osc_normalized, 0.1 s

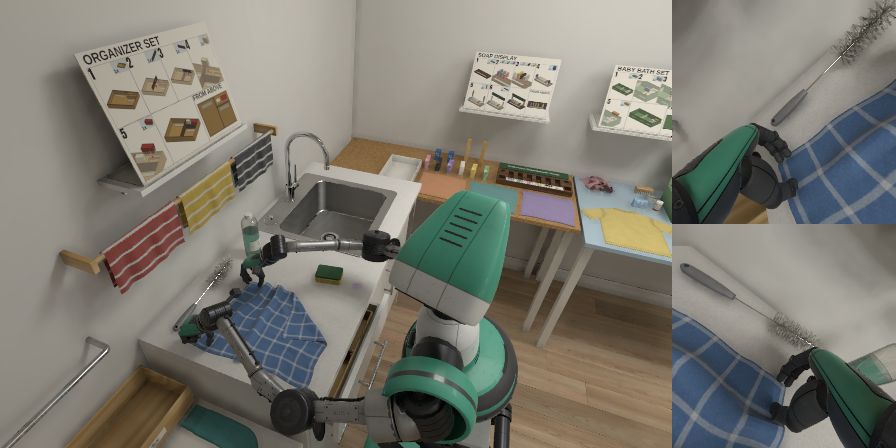R 707 -145 166, 3 0 -100, 100 -8 3, 30, tips 15 24 124, 23 69 125, 6 70 125, -10 40 66, -21 39 59. L 727 127 159, 2 0 -100, -100 7 -2, 30, tips 15 -24 124, 24 -69 125, 6 -69 125, -10 -40 66, -21 -39 60. Base. Camera 79 692 1164, 29 -75 -59, -93 -36 1

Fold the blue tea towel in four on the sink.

[0.001, 0.000, -0.008, 0.000, 0.000, 0.000, 0.37, 0.000, 0.000, 0.000, 0.000, 0.000, 0.000, 0.000, 0.000, 0.000, 0.000, 0.000, 0.000, 0.000, 0.000, 0.000, 0.002, 0.000, -0.008, 0.000, 0.000, 0.000, 0.37, 0.000, 0.000, 0.000, 0.000, 0.000, 0.000, 0.000, 0.000, 0.000, 0.000, 0.000, 0.000, 0.000, 0.000, 0.000, 0.000, 0.000, 0.000]
